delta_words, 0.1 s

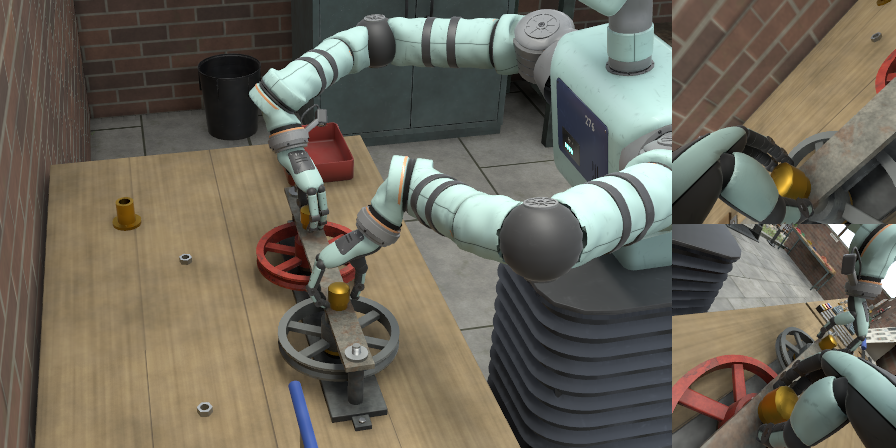R -39 858 1378, 0 100 1, 41 1 -91, 34, tips 11 16 105, 20 62 106, 3 62 106. L 7 857 1163, 1 100 0, 96 -1 27, 34, tips 14 -15 105, 19 -63 106, 3 -62 105. Base. Camera 970, 0 53 85, 100 0 0

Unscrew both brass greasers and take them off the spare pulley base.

R up 1 near 1 cw 26 open 2t502500500i498501500m500502500 L near 1 cw 27 open 1t499500500i499500500m500499500
